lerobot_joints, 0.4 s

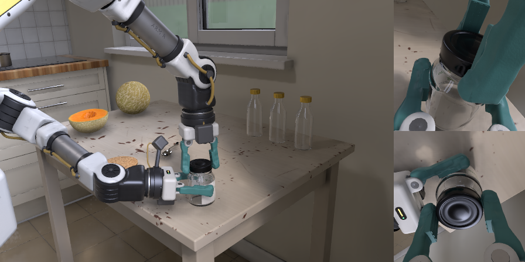R joints -25 51 -22 86 23 47 109, 529 -104 87, 0 -1 -100, 91 -42 1, 49. L joints 30 116 64 97 -38 -47 110, 533 -107 43, 85 -51 -14, -52 -86 1, 62. Torso joints 635. Camera 73 -600 384, 64 70 -31, 73 -68 -4
{"right_j1.pos": -25.4, "right_j2.pos": 51.1, "right_j3.pos": -22.4, "right_j4.pos": 86.1, "right_j5.pos": 23.1, "right_j6.pos": 47.3, "right_j7.pos": 109.4, "right_grip.pos": 68, "left_j1.pos": 29.8, "left_j2.pos": 115.9, "left_j3.pos": 64.2, "left_j4.pos": 96.7, "left_j5.pos": -38.4, "left_j6.pos": -47.2, "left_j7.pos": 110.1, "left_grip.pos": 87, "t1.pos": 634.6}

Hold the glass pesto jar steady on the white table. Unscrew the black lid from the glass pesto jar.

{"right_j1.pos": -17.6, "right_j2.pos": 49.3, "right_j3.pos": -11.8, "right_j4.pos": 86.2, "right_j5.pos": 12.3, "right_j6.pos": 45.6, "right_j7.pos": 66.8, "right_grip.pos": 55, "left_j1.pos": 29.7, "left_j2.pos": 115.9, "left_j3.pos": 64.1, "left_j4.pos": 96.6, "left_j5.pos": -38.4, "left_j6.pos": -47.1, "left_j7.pos": 110.0, "left_grip.pos": 74, "t1.pos": 634.3}
